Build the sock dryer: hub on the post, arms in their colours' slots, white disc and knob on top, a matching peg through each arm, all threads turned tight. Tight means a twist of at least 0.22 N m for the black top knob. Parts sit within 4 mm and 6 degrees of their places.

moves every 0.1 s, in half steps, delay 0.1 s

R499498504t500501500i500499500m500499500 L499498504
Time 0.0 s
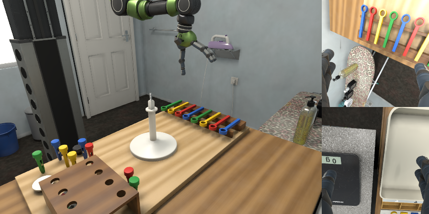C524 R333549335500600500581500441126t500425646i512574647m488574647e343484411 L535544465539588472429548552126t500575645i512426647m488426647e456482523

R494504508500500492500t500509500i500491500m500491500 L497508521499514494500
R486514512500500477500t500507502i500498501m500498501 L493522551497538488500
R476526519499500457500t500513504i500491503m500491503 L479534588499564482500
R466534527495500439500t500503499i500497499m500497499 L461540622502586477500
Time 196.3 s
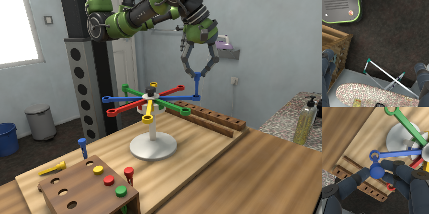C524 R526537406494600501400494501016t500484644i512517646m488517646e447504457 L541543590500600500551500586126t500575645i512426647m488426647e447504574

R498562500t500507498m500492497
R496562501
R496556501
R496546501
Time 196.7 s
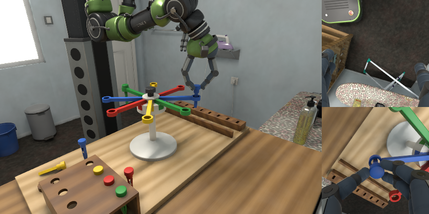C524 R526547406493600501400493500016t500483644i512516646m488516646e446504458 L541543590500600500551500586126t500575645i512426647m488426647e447504574

R498528500
R498514500
hold
hold
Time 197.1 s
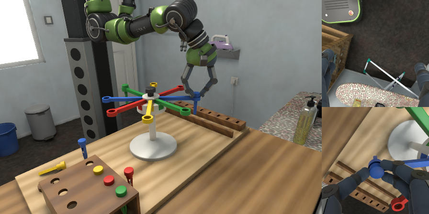C524 R526552406493600501400493500016t500483644i512516646m488516645e445504459 L541543590500600500551500586126t500575645i512426647m488426647e447504574

hold
R498498500t500504499i500497499m500496499
R498496500t500501500i500499500m500500501
Rt500499500i500502500m500502500
R500494500t500497500i500503500m500503500
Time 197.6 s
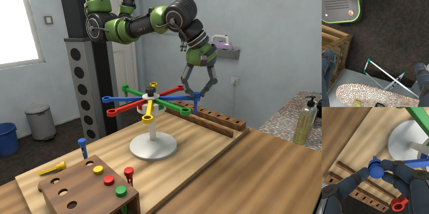C524 R526552406493600500400493500018t500482645i512517646m488517646e445504459 L541543590500600500551500586126t500575645i512426647m488426647e447504574

Rt500496500i500504500m500504500
R498488500t500495500i500505500m500505500
R490460501t500495500
R476428496500506500500i500503500m500503500
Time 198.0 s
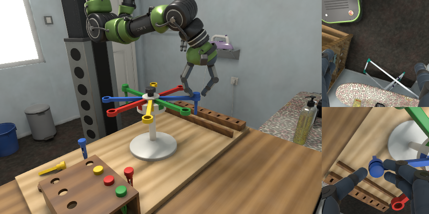C524 R526551406493600500400493500027t500478645i512522646m488522646e445504459 L541543590500600500551500586126t500575645i512426647m488426647e447504574

R434414486500518498500
R390420475497532497500t500499501
R351446466497542497500
R331474461499548496500i500501500
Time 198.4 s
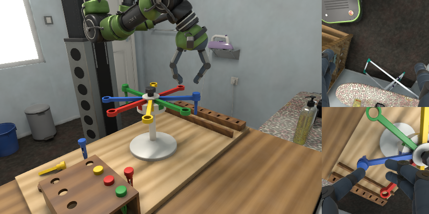C524 R516539403494600500401494511032t500475645i512524646m488524646e441505461 L541543590500600500551500586126t500575645i512426647m488426647e447504574

R324498457500550498500
R322514457500552498500
R322526457498552499500
R324532457498552499500
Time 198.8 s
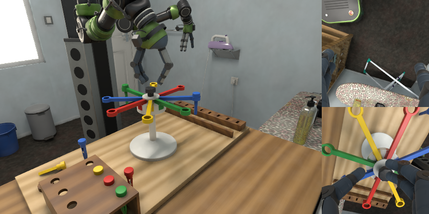C524 R488538396497600501408497538033t500475646i512524646m488524646e430506470 L541543590500600500551500586126t500575645i512426647m488426647e447504574

R324536457498552499500
R326540458500550498500
R328548459500550498500
R337558461500548498500
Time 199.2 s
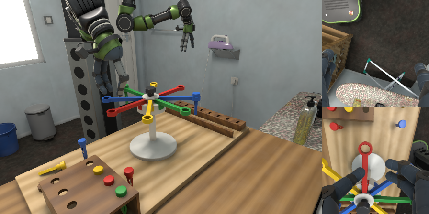C524 R460544389500600502422499563033t500475646i512525646m488524646e427506480 L541543590500600500551500586126t500575645i512426647m488426647e447504574

R346568463500544498500
R357580466500540498500
R372592469500536500500
R388602473500532500500
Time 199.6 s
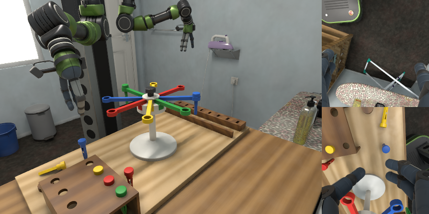C524 R436554383502600502439500580033t500475646i512525646m488524646e430506482 L541543590500600500551500586126t500575645i512426647m488426647e447504574

R405612477500528500500
R423620481500522500500
R441626486500518502500
R458624490499512502500
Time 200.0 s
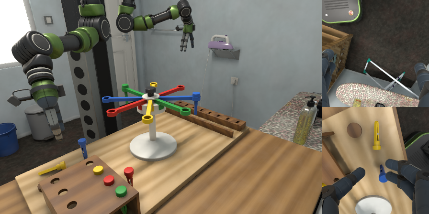C524 R421572379503600502452500588033t500475646i512525646m488524646e431506478 L541543590500600500551500586126t500575645i512426647m488426647e447504574

R474616496
R485602500498504500500
R492570502
hold
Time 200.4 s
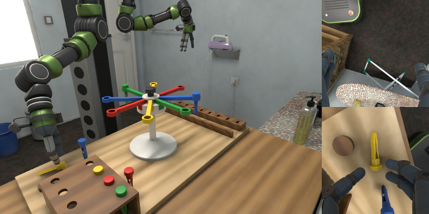C524 R417591378503600502456500590033t500475646i512525646m488524646e429506472 L541543590500600500551500586126t500575645i512426647m488426647e447504574

hold
hold
hold
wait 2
R500510502
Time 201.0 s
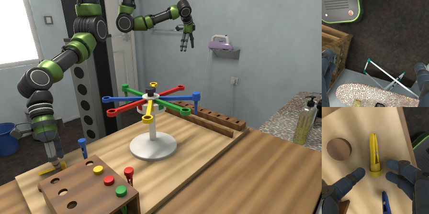C524 R417594378503600501456500590033t500475646i512525646m488524646e429506471 L541543590500600500551500586126t500575645i512426647m488426647e447504574

R500522502
R500530502
R500530500
R498522500
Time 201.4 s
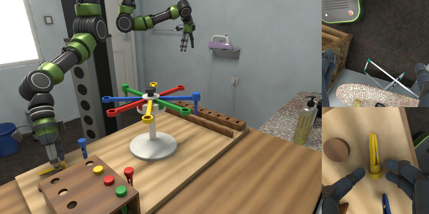C524 R417596378503600501456500590033t500475646i512525646m488524646e429506470 L541543590500600500551500586126t500575645i512426647m488426647e447504574

hold
hold
hold
hold
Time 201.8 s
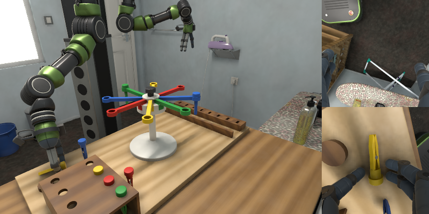C524 R417599378503600501456500590033t500475646i512525646m488524646e428506468 L541543590500600500551500586126t500575645i512426647m488426647e447504574

R500498502t500505500i500497501m500497501
Ri500496501m500496501
Rt500506500i500495500m500495500
Rt500506500i500494500m500494500
Rt500506500i500494500m500494500
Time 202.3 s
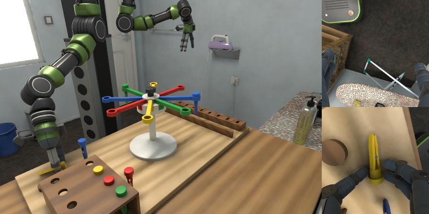C524 R417599378503600501456500590023t500480646i512521647m488520647e428506468 L541543590500600500551500586126t500575645i512426647m488426647e447504574

Rt500506500i500494500m500495500
Rt500501500i500494500m500499500
Rt500500499i500494499
Rt500505498i500498499m500495498
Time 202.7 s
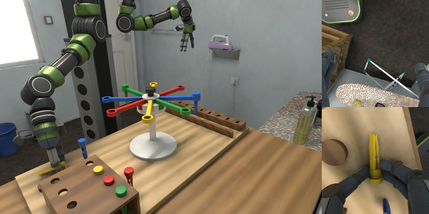C524 R417599378503600501456500590016t500483646i512515647m488518648e428506468 L541543590500600500551500586126t500575645i512426647m488426647e447504574

Rt500510496i500497498m500492497
Rt500513495i500494497m500490496
Rt500513496i500492497m500489497
hold
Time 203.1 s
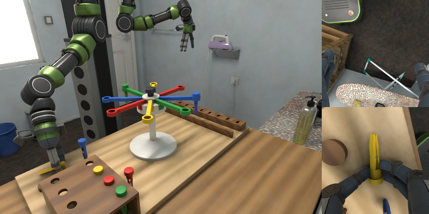C524 R417599378503600501456500590014t500485645i512514647m488517647e428506468 L541543590500600500551500586126t500575645i512426647m488426647e447504574

Rt500511496m500489496
Rt500508497i500494498m500491497
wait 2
R500466500
R504430499501500498500
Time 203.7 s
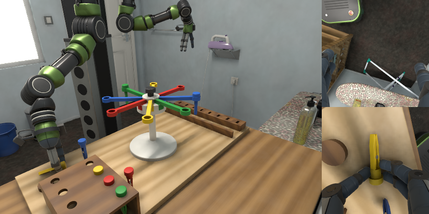C524 R417599378503600501456500590014t500485646i512514647m488518647e428506468 L541543590500600500551500586126t500575645i512426647m488426647e447504574

R512386499504500493500
R524360498507500486500
R542350495512500474500t500509497i500493498m500490497
R560350493515500463500t500510496i500492497m500489496
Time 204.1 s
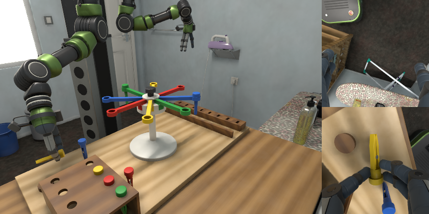C524 R419585378506600503456500590014t500485646i512514647m488518647e429506472 L541543590500600500551500586126t500575645i512426647m488426647e447504574

R581362487522500451500t500511496i500491497m500488496
R599376485526500440500
R617394482532500430500
R629412481534498423500
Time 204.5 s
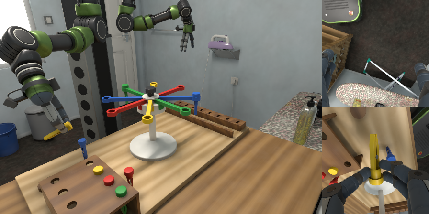C524 R431562376529595512457501590014t500485646i512514647m488517647e429506469 L541543590500600500551500586126t500575645i512426647m488426647e447504574

R640424481537498418500
R643434480538498414500
R643440480538500414500
R640446481536500416500
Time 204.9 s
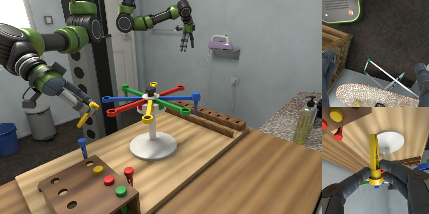C524 R454549374565570529457503590014t500485646i512514647m488517647e427505458 L541543590500600500551500586126t500575645i512426647m488426647e447504574

R632452483534502423500
R622460485532502430500
R602476488526502440500
R580492490521502451500
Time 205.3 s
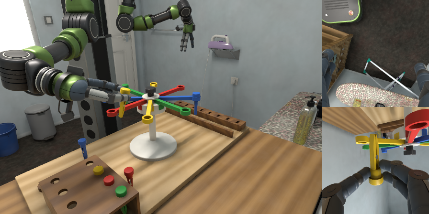C524 R476540371587530540458503590014t500485646i512514647m488517647e427504449 L541543590500600500551500586126t500575645i512426647m488426647e447504574

R550502493513502470500
Rt500509496i500493497m500490496
R508500500503502495500t500508498i500494498m500491497
hold
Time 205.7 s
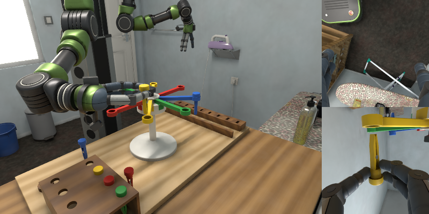C524 R487539369591508541459504591014t500485646i512514647m488517647e429502443 L541543590500600500551500586126t500575645i512426647m488426647e447504574

Rt500508497
hold
hold
R499500502
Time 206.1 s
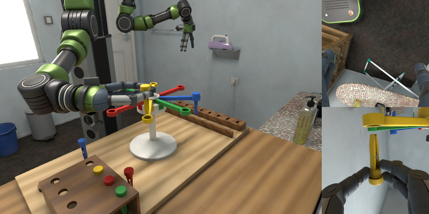C524 R487538369591507540459504591014t500485646i512514647m488517647e429502443 L541543590500600500551500586126t500575645i512426647m488426647e447504574

R497504503500500498500
R497508505
R497510503
R497512503
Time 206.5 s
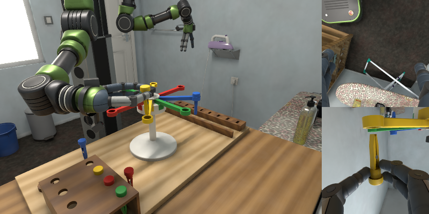C524 R487539369591507540459504591014t500485646i512514647m488517647e429502442 L541543590500600500551500586126t500575645i512426647m488426647e447504574

R499514502
R499514502
R499514504
R499512502
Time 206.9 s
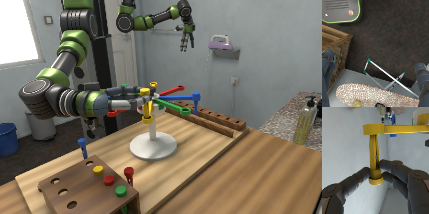C524 R487542369591506540459504591014t500485646i512514647m488517647e429501441 L541543590500600500551500586126t500575645i512426647m488426647e447504574

R499514502
R499514502500500500500
R499514502
R499514502
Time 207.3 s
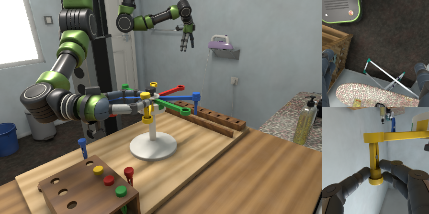C524 R487544370591506540459504591014t500485646i512514647m488517647e429501440 L541543590500600500551500586126t500575645i512426647m488426647e447504574

R499512502
R499512502
R499512502
R499514502
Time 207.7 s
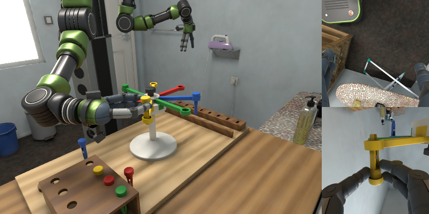C524 R487546370591506540459504591014t500485646i512514647m488517647e429500438 L541543590500600500551500586126t500575645i512426647m488426647e447504574

R499514502
R499514502
R499510502
hold
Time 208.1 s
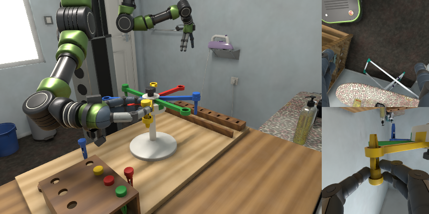C524 R487549370591506540459504591014t500485646i512514647m488517647e429499436 L541543590500600500551500586126t500575645i512426647m488426647e447504574

hold
hold
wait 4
R499496504
hold
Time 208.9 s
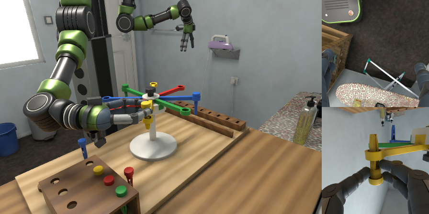C524 R487550370591506540459504591014t500485646i512514647m488517647e429499435 L541543590500600500551500586126t500575645i512426647m488426647e447504574

hold
hold
Rt500507498i500495498m500492497
Rt500503499i500498499m500497499
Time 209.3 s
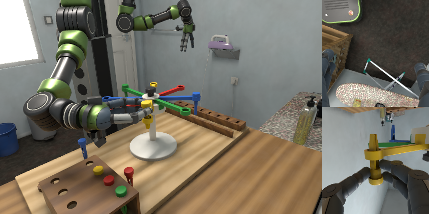C524 R487550370591506540459504591014t500485646i512514647m488517647e429499436 L541543590500600500551500586126t500575645i512426647m488426647e447504574

Rt500499500i500501500m500501500
Rt500498500i500502500m500502500
Rt500497500i500503500m500503500
Rt500496500i500504500m500504500
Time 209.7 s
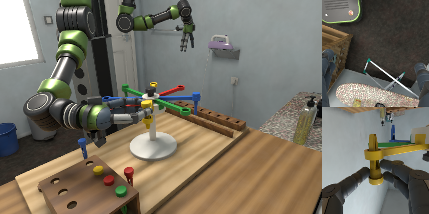C524 R487550370591506540459504591018t500483646i512516647m488519647e429499436 L541543590500600500551500586126t500575645i512426647m488426647e447504574

Rt500491500i500509500m500507500
Rt500493500i500507500m500504500
Rm500502499
hold
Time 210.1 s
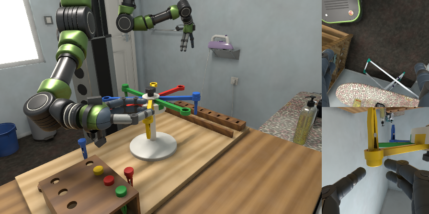C524 R487550370591506540459504591032t500475646i512523647m488525647e429499436 L541543590500600500551500586126t500575645i512426647m488426647e447504574

hold
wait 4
R499490502
R499480502
R499468502
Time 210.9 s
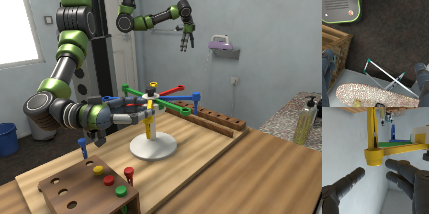C524 R487549370591506540459504591033t500474646i512524647m488525646e429499436 L541543590500600500551500586126t500575645i512426647m488426647e447504574

R499462502
R499466502
hold
hold
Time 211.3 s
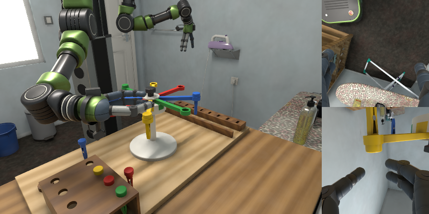C524 R487544370591506540459504591033t500474646i512524647m488525646e429501440 L541543590500600500551500586126t500575645i512426647m488426647e447504574

hold
hold
R489494490480498511500m500499500
R480494480456494524500
R468510465424486540500
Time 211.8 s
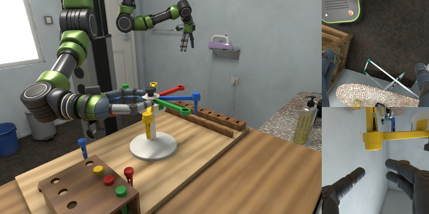C524 R487544370591508540459505591033t500474646i512524647m488525646e429501440 L541543590500600500551500586126t500575645i512426647m488426647e447504574

R459536455402474554500
R455556445392462563500t500501499
R452568440392450569500
R454574440397438574500
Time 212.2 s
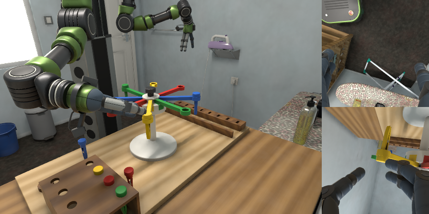C524 R481549363579549537444533576033t500475646i512524647m488524646e429500438 L541543590500600500551500586126t500575645i512426647m488426647e447504574

R454576440404430578500
R456580441416422582500
R457582447429418584500
R466580455447430574500
